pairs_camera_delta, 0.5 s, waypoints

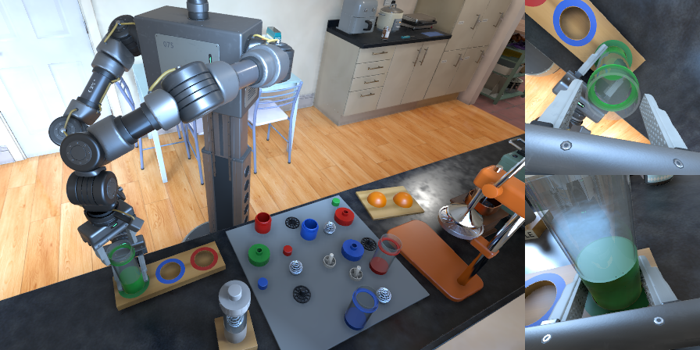R -365 299 847, 39 83 -40, -90 25 -36, 56. L -357 184 751, -5 76 65, -55 52 -65, 69. Base. Camera 835, 5 -76 -65

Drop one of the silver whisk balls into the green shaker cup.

R: position x=+0 y=+0 z=+0 rotation rx=+0.0 ry=+0.0 rz=+0.1 grip=-10 | L: position x=+58 y=-22 z=-7 rotation rx=+0.2 ry=-5.6 rz=-4.8 grip=-16
